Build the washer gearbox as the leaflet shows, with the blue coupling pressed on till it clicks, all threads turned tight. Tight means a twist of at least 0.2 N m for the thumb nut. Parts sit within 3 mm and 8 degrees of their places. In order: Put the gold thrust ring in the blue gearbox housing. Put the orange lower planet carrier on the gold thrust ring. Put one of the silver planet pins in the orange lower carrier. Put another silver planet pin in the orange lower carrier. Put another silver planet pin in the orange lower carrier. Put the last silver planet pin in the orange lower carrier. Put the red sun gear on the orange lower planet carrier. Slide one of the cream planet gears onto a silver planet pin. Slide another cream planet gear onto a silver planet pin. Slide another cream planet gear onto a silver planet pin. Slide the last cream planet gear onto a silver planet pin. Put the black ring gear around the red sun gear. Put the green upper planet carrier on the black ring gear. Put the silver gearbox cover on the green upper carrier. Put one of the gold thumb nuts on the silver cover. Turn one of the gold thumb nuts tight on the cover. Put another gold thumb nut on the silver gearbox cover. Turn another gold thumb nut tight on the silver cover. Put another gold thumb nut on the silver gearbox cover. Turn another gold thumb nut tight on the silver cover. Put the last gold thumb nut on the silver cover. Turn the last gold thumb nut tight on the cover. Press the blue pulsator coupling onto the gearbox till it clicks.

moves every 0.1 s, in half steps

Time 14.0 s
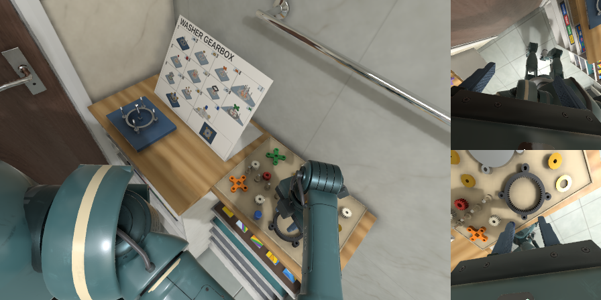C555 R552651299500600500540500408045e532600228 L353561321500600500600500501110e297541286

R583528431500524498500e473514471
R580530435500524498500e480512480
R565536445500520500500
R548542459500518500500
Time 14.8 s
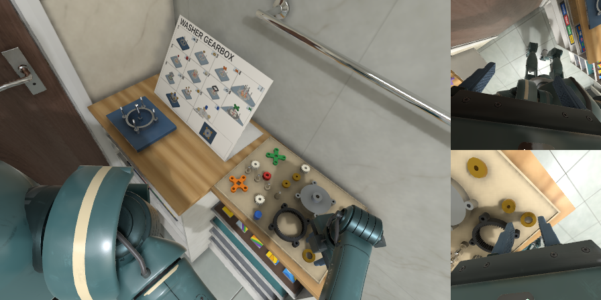C555 R570663284500600500519500402045e527603223 L353561321500600500600500501110e297542286

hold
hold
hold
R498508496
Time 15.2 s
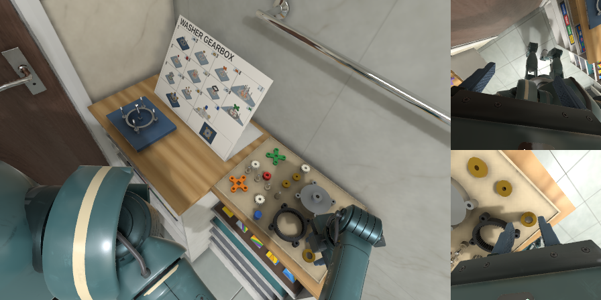C555 R570663285501600500519500402045e527603223 L353561321499600500600501501110e297542286

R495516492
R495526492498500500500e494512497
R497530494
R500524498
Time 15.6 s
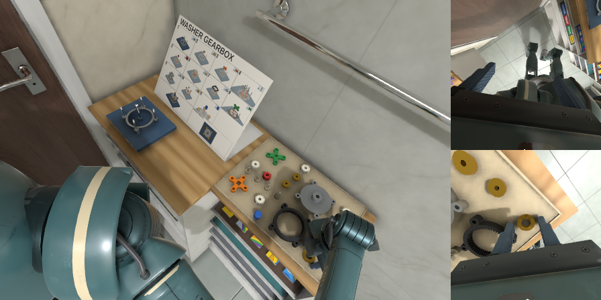C555 R569668283500600500519499402045e526605223 L353561321499600500600501501110e297541286

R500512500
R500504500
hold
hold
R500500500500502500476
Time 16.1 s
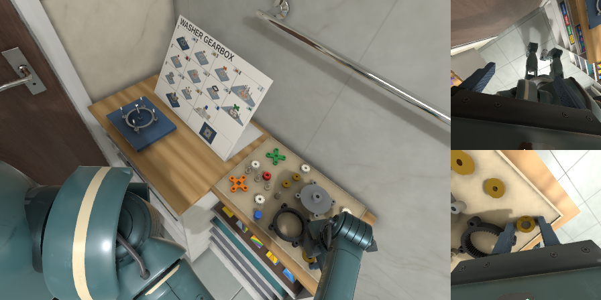C555 R569669283500600500519500402045e526605223 L353561321499600500600501501110e297542286

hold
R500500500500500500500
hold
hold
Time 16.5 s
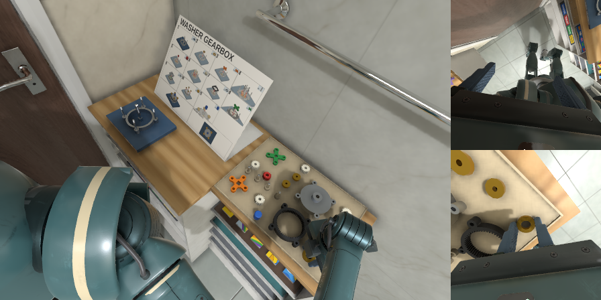C555 R569669283500600500519500402032e526605223 L353561321499600500600501501110e297542286

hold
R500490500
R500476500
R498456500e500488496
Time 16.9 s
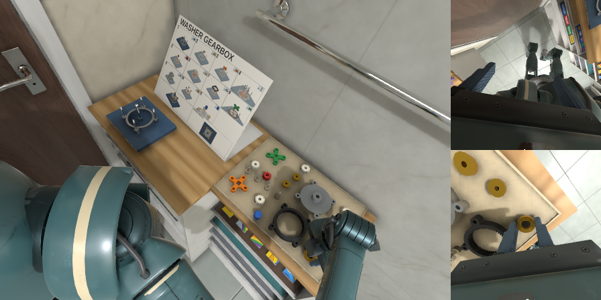C555 R569666283500600499519499402032e526604223 L353561321499600500600501501110e297542286

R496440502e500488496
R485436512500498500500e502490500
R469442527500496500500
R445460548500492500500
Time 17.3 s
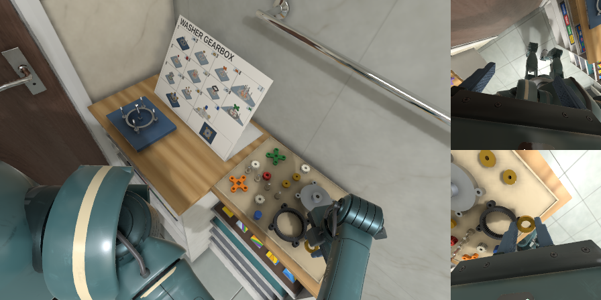C555 R565653287501600500521499402032e526602222 L353561321499600500600501501110e297541286

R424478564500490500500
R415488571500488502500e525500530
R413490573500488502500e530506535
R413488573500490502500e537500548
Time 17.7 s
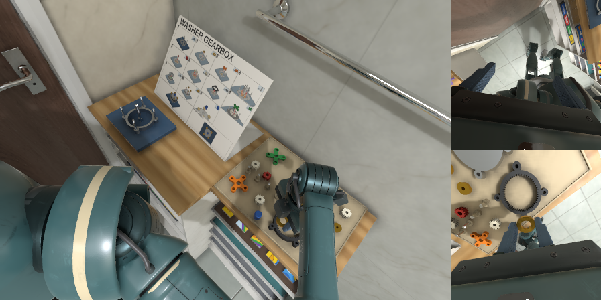C555 R547650302501600500529500404032e531601228 L353561321499600500600501501110e297542286

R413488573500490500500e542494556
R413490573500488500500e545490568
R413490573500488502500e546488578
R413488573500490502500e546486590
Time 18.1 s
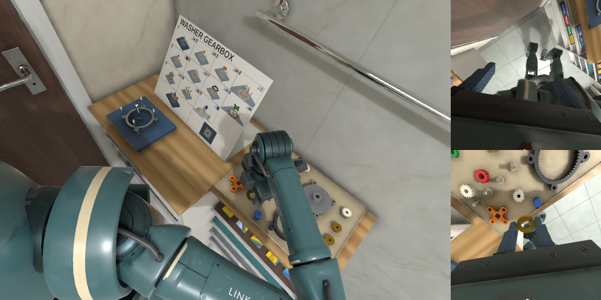C555 R528648318500600499537499407032e541599242 L353561321499600500600501501110e297542286

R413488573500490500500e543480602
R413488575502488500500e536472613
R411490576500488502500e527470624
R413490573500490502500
